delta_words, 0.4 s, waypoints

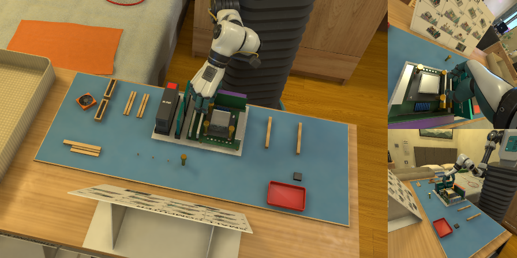R 89 987 748, 0 100 0, -55 0 -84, 30, tips 15 24 124, 23 69 125, 7 69 126, -10 40 66, -21 39 59. Base. Camera 1113, 4 83 55, 100 -5 0

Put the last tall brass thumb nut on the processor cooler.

R left 37 down 12 near 84 ccw 29 close 1t500500500i500500500m500500500r500500499l501500499 B500500500
